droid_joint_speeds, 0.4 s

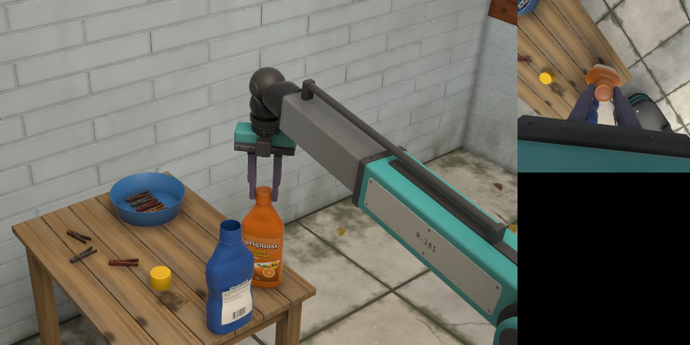R joints 5 95 224 -1 -94 -139, 793 -70 967, 2 -2 -100, -72 -69 0, 39. Torso joints 646. Camera -307 836 1887, 66 -54 -52, -62 -79 3

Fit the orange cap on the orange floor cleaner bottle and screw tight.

[0.00, -0.01, 0.005, 0.00, -0.01, 1.59, 0.78, -0.001]
